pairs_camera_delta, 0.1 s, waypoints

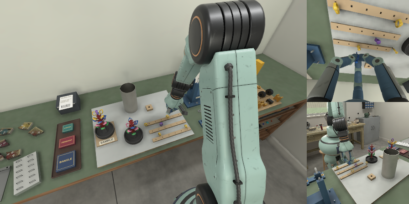R 94 48 825, -10 54 83, -99 -6 -8, 0, tips 0 -7 146, 5 4 146, -6 4 146. Base. Camera 736, 0 -69 -73

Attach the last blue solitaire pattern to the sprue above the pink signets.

position x=-71 y=-25 z=-50 rotation rx=+1.6 ry=+0.0 rz=-7.0 grip=+1 thumb thumb_x=+0 thumb_y=+7 thumb_z=-4 index index_x=-9 index_y=-6 index_z=-5 middle middle_x=+10 middle_y=-6 middle_z=-6 | base forward=+0 left=+0 turn_left=+0.0
